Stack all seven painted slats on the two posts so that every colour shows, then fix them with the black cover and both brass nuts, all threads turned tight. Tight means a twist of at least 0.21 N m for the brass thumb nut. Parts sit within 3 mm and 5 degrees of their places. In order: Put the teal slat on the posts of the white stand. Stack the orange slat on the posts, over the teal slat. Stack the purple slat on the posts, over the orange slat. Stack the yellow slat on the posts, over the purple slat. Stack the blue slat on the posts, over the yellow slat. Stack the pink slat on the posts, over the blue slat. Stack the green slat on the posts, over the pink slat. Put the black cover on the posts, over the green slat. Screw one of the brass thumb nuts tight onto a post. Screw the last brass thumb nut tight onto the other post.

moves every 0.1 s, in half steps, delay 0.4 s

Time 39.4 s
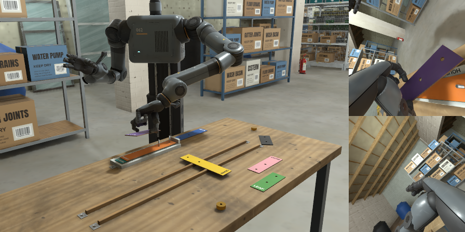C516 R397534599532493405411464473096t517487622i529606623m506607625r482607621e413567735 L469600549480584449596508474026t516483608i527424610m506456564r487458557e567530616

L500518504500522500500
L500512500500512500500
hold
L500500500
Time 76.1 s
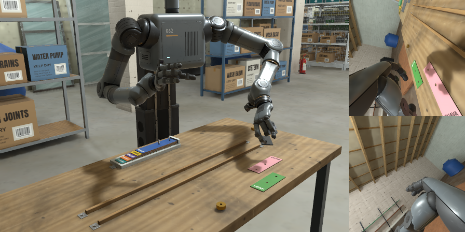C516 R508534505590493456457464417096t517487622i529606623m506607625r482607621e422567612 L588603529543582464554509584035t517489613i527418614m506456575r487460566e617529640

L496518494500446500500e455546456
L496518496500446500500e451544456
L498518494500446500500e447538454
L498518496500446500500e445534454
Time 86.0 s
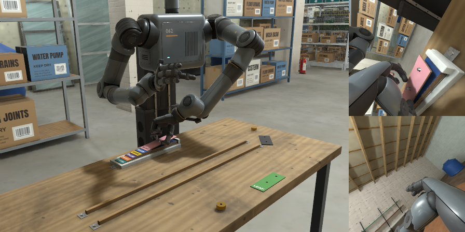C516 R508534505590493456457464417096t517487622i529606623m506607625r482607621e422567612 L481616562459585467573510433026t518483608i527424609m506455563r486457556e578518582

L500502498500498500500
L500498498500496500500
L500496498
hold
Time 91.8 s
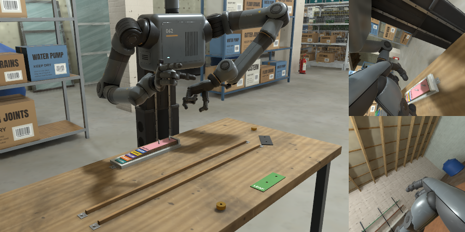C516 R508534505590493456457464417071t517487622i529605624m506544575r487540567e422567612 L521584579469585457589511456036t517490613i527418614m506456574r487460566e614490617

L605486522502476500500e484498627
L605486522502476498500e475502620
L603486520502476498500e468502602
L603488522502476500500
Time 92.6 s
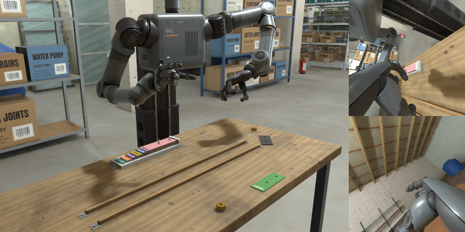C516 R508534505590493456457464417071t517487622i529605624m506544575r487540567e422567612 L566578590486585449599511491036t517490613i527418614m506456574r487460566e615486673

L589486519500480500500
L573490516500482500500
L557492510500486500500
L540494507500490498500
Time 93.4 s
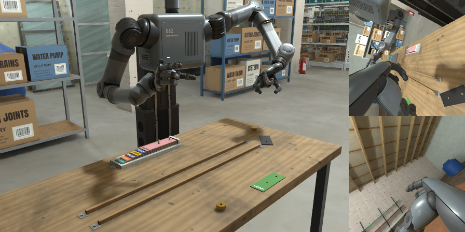C516 R508534505590493456457464417071t517487622i529605624m506544575r487540567e422567612 L604572598502585447597511521036t517490613i527418614m506456574r487460566e604482691

hold
R500498500500500496500
R502496498505498488500
R506492494510494479500
R509488491513490467500
R511484487517488455500
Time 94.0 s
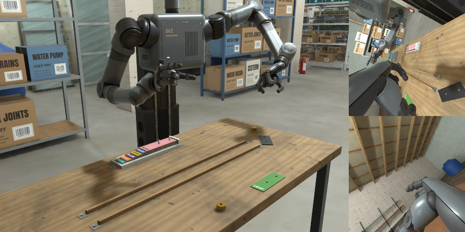C516 R508534505590493456457464417071t517487622i529605624m506544575r487540567e422567612 L606572599503585447597510523036t517490613i527418614m506456574r487460566e603482692

R511484481522486444500
R514484477527484434500
R514488473532480426500
R517494467536478419500
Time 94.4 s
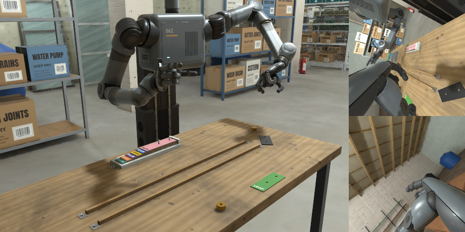C516 R509532504589481459456477414071t517487622i529605624m506544575r487540567e424569609 L606572599503585447597510523036t517490613i527418614m506456574r487460566e603482692

R521502461541476411500e542518453
R527512456545476405500e544516447
R536524453549476403500e548514446
R546538451554474402500e552510446
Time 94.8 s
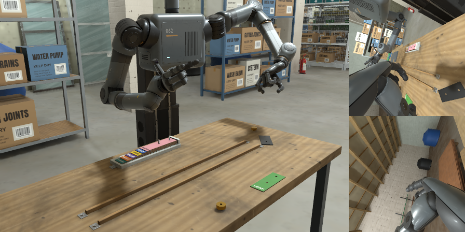C516 R512527499576447463466515407071t517487622i529605624m506544575r487540567e429572602 L606572599503585447597510523036t517490613i527418614m506456574r487460566e603482692

R558550452558474400500e556508444
R569562457562478402500e559502442
R583574466565482407500e559498440
R594582477567486409500e561492440
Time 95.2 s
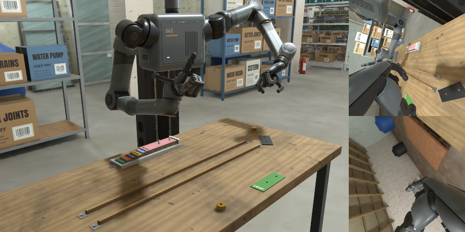C516 R516529489535420451510555417071t517487622i529605624m506544575r487540567e438576590 L606572599504585447597510523036t517490613i527418614m506456574r487460566e603482692

R599586488569490415500e561488442
R600586498568496421500e560482444
R600584510568502429500e560478446
R595580517565508435500e558472446
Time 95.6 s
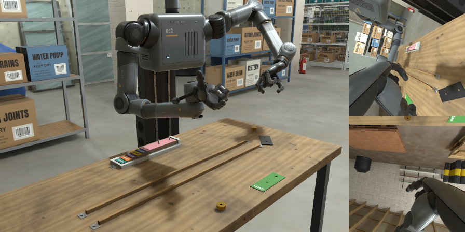C516 R530543479490441420567556451071t517487622i529605624m506544575r487540567e450576576 L606572599504585447597510523036t517490613i527418614m506456574r487460566e603482692

R583574522560516444500e556470450
R572568526558522450500e554466456
R560558527551524458500e549466462
R548550524545528463500e545464465
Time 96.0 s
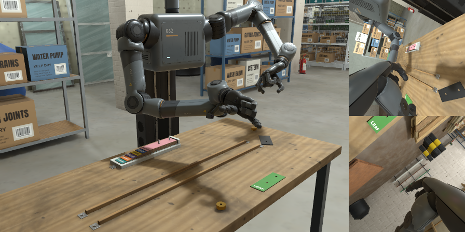C516 R552564477474500403594523475071t517487622i529605624m506544575r487540567e464572564 L606572599504585447597510523036t517490613i527418614m506456574r487460566e603482692

R537542521538532469500e542466469
R529532516532534472500e538466471
R519524511526534478500e534468477
R512518507521532482500e530470480
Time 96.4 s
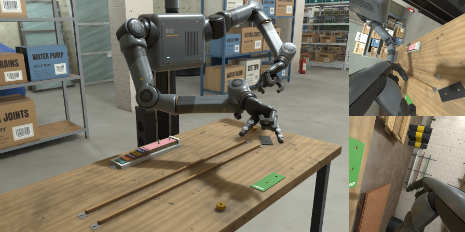C516 R569581484470550419593499464071t517487622i529605624m506544575r487540567e476565554 L606572599504585447597510523036t517490613i527418614m506456574r487460566e603482692

R508512505517528485500e525472484
R504508502511526487500e521476488
R502504500507522490500e517480491
R502502500506516494500
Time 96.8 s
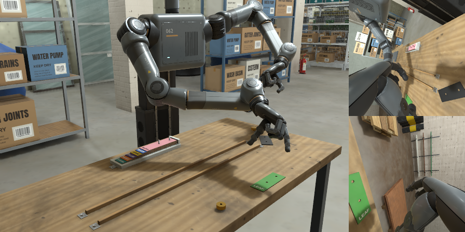C516 R576590488465574443580492441071t517487622i529605624m506544575r487540567e485557548 L606572599503585447597510523036t517490613i527418614m506456574r487460566e603482692

R502500500504510496500e508490495
R500500500
R498500498500502498500
hold
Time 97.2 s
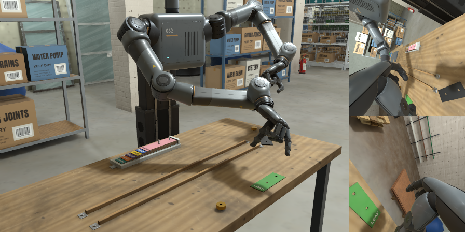C516 R577592490462582458566492425071t517487622i529605624m506544575r487540567e490552545 L606572599503585447597510523036t517490613i527418614m506456574r487460566e603482692

hold
hold
R500518502t500505501i499490501
R500538502t500510502i499485501
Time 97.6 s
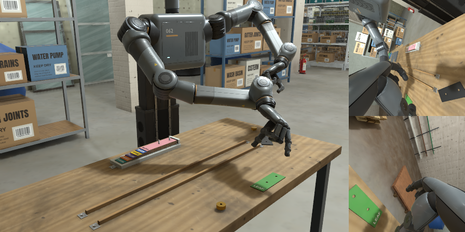C516 R577592490462584461562492422071t517487622i529605624m506544575r487540567e491551544 L606572599503585447597510523036t517490613i527418614m506456574r487460566e603482692

R500562500500498500500t500511501i499485497
R500576500t500512499i499487489
R498570500t500511494i500494494
R500554500t500511490i500497495
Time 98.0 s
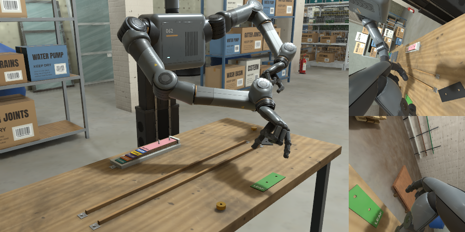C516 R577595490462584461562492422065t517490623i528599625m506544575r487540567e491551545 L606572599503585447597510523036t517490613i527418614m506456574r487460566e603482692

R498540500t500511498i500494499m500500498r500500499
R498526500t500498501i500499497m500500499r500501500
R498514500t500500496
Rt500506497i500496500r500500499
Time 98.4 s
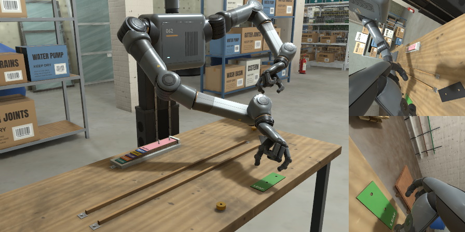C516 R577610490462584461562492422041t517506620i527583617m506544575r487540567e493553548 L606572599503585447597510523036t517490613i527418614m506456574r487460566e603482692

Rt500500497i500501500m500500501r500499500
Rt500499498
R500502500r500500501
R502514504
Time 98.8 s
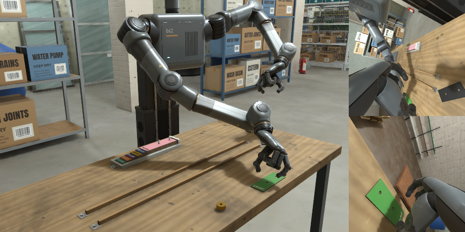C516 R577615490462584461562492422036t517510616i527581614m506544574r487541567e495553551 L606572599503585447597510523036t517490613i527418614m506456574r487460566e603482692

R501528508498500502500
R499530508
R500524504500500500500
R500518500
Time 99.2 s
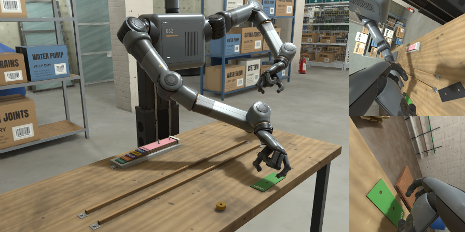C516 R577616490462584461562492422035t517511613i527582614m506544575r487540567e495553551 L606572599503585447597510523036t517490613i527418614m506456574r487460566e603482692

R500512498e506494498
Re500494494
hold
hold
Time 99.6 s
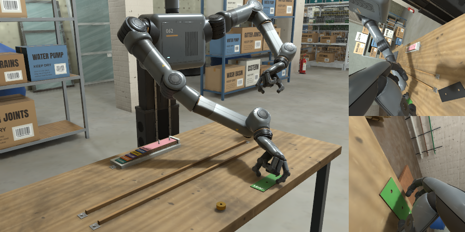C516 R577622491461583461562492422036t517511613i527582614m506544575r487540567e498553554 L606572599503585447597510523036t517490613i527418614m506456574r487460566e603482692

R498504500t500503496i500497496
R498506500t500508495i499492495
R500506500t500512496i499488496e502496498
R502504500t500501500i500499500r500500499e502494494
Rt501505498i500495498m500500498r500500498e500496496
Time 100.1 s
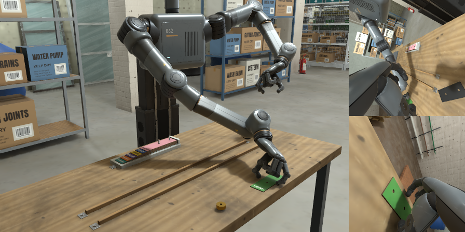C516 R577623491462584461562492422036t517511613i527582614m506544575r487540567e499552553 L606572599503585447597510523036t517490613i527418614m506456574r487460566e603482692

R498502500t501506497m500500497r500500497
Rt501505498m500500497r500500497
Rt501506498i500494498m500500497r500500497
Rt501507499i499493498m500500497r500500497
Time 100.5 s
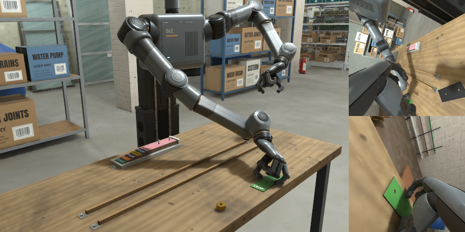C516 R577624491462583460562492422026t516517609i527575610m506544575r487540567e499551553 L606572599503585447597510523036t517490613i527418614m506456574r487460566e603482692

Rm500500497r500500497
Rt501508498i499492497m500500497
R500498500t501509498i499491497m500500497r500501498
R500492500
R500482500t502510498i499490497r500501499
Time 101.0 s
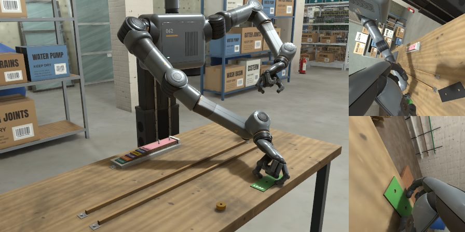C516 R577624491462584461562492422026t517517608i527575609m506544570r487540562e499551553 L606572599503585447597510523036t517490613i527418614m506456574r487460566e603482692

R498472500t502511498
R500450502i499489496r500501499
R500430500t502512497i499488496m500501499
R500422500
R500424500t503513496i499487495m500501498r500500499
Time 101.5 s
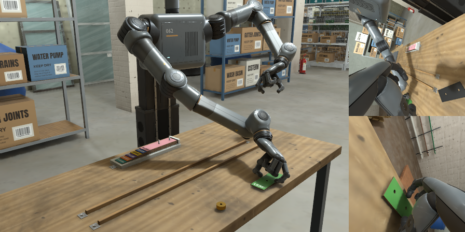C516 R577622491462584461562492422026t516517608i527575609m506544567r487541559e498552552 L606572599503585447597510523036t517490613i527418614m506456574r487460566e603482692

R500442500
R500462500t503515496i499486494
R500482500
Rm500500499r500501499
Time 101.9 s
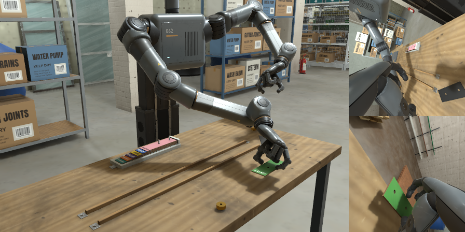C516 R577608491462584460562492422026t516517608i527575609m506545566r487542559e492551546 L606572599503585447597510523036t517490613i527418614m506456574r487460566e603482692

hold
hold
B499500503
B495500510
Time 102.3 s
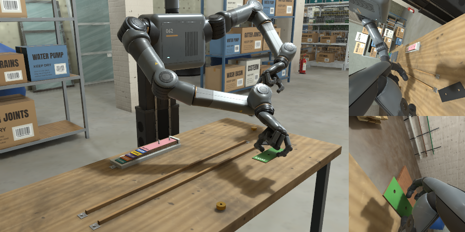C516 R577599491462584460562492422027t516517608i527575609m506545565r487542558e491550543 L606572599503585447597510523036t517490613i527418614m506456574r487460566e603482692

B491500522
R500496506 B486500535
B481499547
L499498508 B477499555
R500496504 L497498508500498500500 B474498562
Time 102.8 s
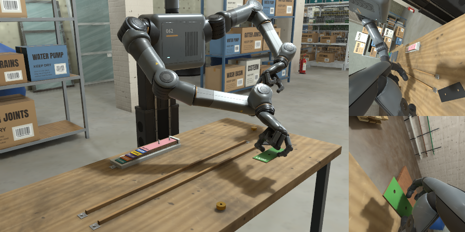C516 R578599492462584460563492423027t516517608i527575609m506545564r486543557e491550544 L606572600504585447597510524036t517490613i527418614m506456574r487460566e602482694

R500498502 B471498568
L498500500 B469498573
B467498575
B467498577
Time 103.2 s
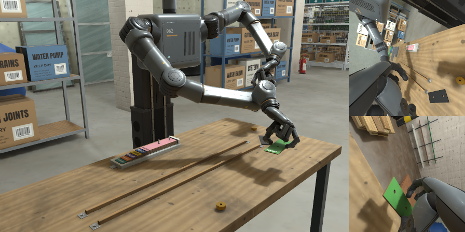C516 R592599512468584456573492432027t516517608i527575609m506545564r486543557e499550551 L605572622511585448593510536036t517490613i527418614m506456574r487460566e589482714

B467497577
B468497575
B470498570
B472498562
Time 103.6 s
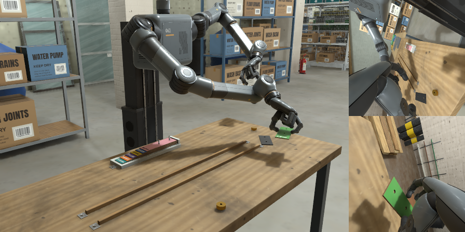C516 R608599547478583450586492449027t516517608i527575609m506545564r486543557e509550565 L597572658522585452582510556036t517490613i527418614m506456574r487460566e561482744

B475498556
B479499548
R500502496 B484499537
L502500496 B488499527
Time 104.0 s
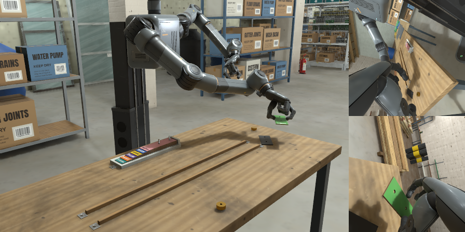C516 R616599588490583446595492470027t516517608i527575609m506545564r486543557e515550582 L580572693533585458567511574036t517490613i527418614m506456574r487460566e525482768

L504500494 B493499517
R502502494 L504500494500502500500 B497499507
hold
hold
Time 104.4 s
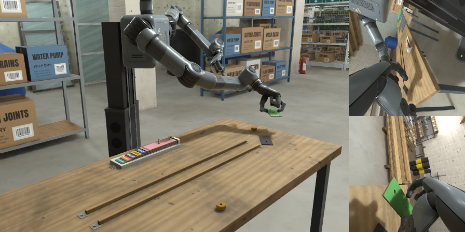C516 R615598615499583445599491485027t516517608i527575609m506545564r486543557e517550594 L563572713539585464555510583036t517490613i527418614m506456574r487460566e498482779

hold
R498498502
hold
hold
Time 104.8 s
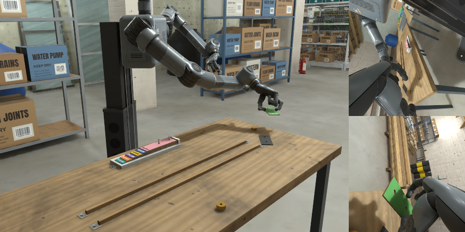C516 R615599619500583445599492488027t516517608i527575609m506545564r486543557e517550596 L560572716540585465553511584036t517490613i527418614m506456574r487460566e493482781

hold
R498500498 B500500500
R485500493500504500500
R465500483500510500500
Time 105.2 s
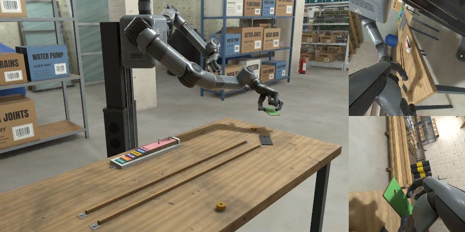C516 R615599619500583445599492488027t516517608i527575609m506545564r486543557e517550596 L561572716539585465553511584036t517490613i527418614m506456574r487460566e493482781

R440500469500516500500
R419500458500520500500
R409502455500522500500
R407500453500524500500t504515496i499485494
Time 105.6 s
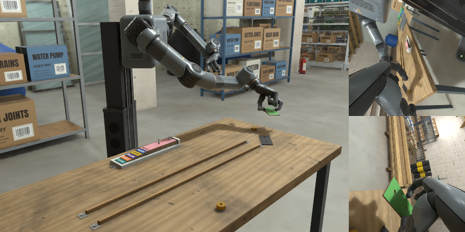C516 R614599619500583445599492487027t516517608i527575609m506545564r486543557e516551595 L561572716539585465553511584036t517490613i527418614m506456574r487460566e493482781

R407500453500524502500e447526460
R407500455498526502500e447522462
R409502455498526502500
R409502453500524502500
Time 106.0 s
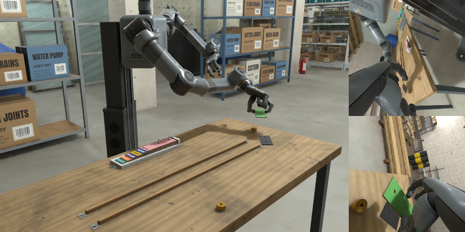C516 R597599610493584446596491473027t516517608i527575609m506545564r486543557e507558586 L561572716539585465553511584036t517490613i527418614m506456574r487460566e493482781

R407500453500524502500
R407500453498524500500
R409502453498524500500
R409502453500524502500
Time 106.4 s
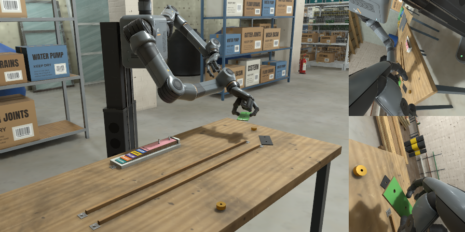C516 R577599600483584448589491456027t517517608i527575609m506545564r486543557e494563577 L561572716539585464553511584036t517490613i527418614m506456574r487460566e493482781

R409500455500524502500e411522509
R409500455500526502500e397530532
R407502455500524502500e401520533
R407502455498522502500e404508523
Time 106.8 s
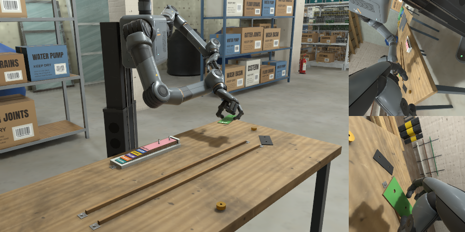C516 R556599590474584452580491441027t517517608i527575609m506545564r486543557e478567571 L561572716539585464553511584036t517490613i527418614m506456574r487460566e493482781

R407500453498516500500e396500526
R409500453500510500500e387494538
R407502455e382484547
R407502457e382470547
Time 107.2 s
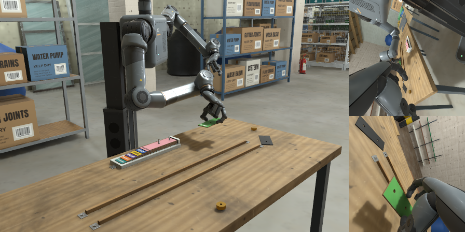C516 R536600580466584459568492427027t517517608i527575609m506545564r486543557e458571574 L561572716539585465553511584036t517490613i527418614m506456574r487460566e493482781

R407500455e390452526
R407502455
R409506455
R411508455
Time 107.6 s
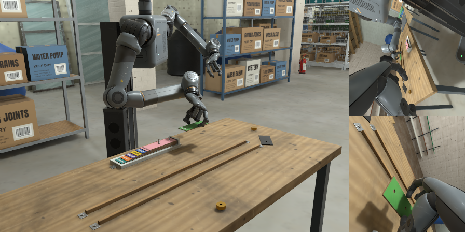C516 R516600569462585462562493422027t517517608i527575609m506545564r486543557e433570582 L561572716539585465553511584036t517490613i527418614m506456574r487460566e493482781

R425512462
R444518474
R471524486
R490526495
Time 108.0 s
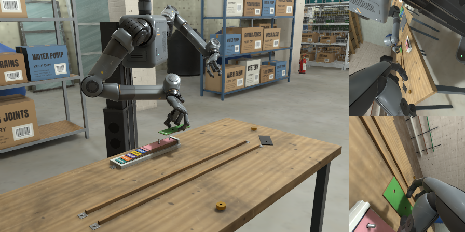C516 R495600559462584462562492422027t517517608i527575609m506545564r486543557e409556584 L561572716539585464553511584036t517490613i527418614m506456574r487460566e493482781

R500518500
hold
hold
hold
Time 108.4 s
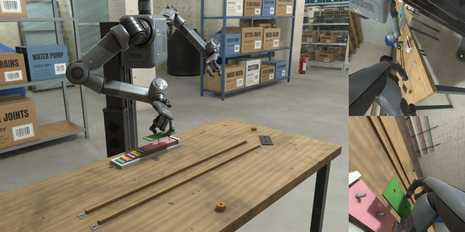C516 R483604553462584461562492422027t517517608i527575609m506545564r486543557e398544585 L560572716540585465553511584036t517490613i527418614m506456574r487460566e493482781

R499502514
R500504528e504506506
R501506538500502500500e506510506
R501506538
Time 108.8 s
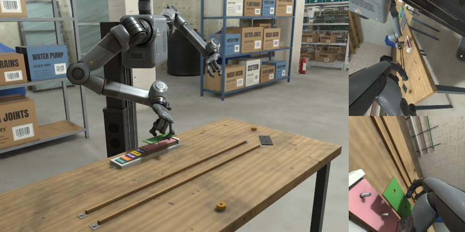C516 R483606553462584461562492422027t517517608i527575609m506545564r486543557e398545585 L561572716539585465553510584036t517490613i527418614m506456574r487460566e493482781

R502510528
R501512518
R499508508
R500506502
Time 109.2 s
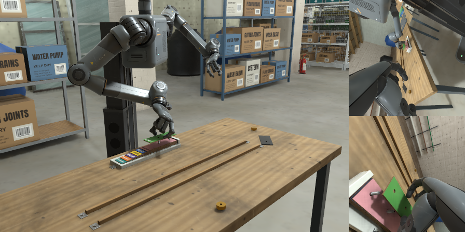C516 R483607558462584461561492421027t517517608i527575609m506545564r486543557e399546586 L561572716539585465553510584036t517490613i527418614m506456574r487460566e493482781

R500504500
hold
hold
R500502500500502500500
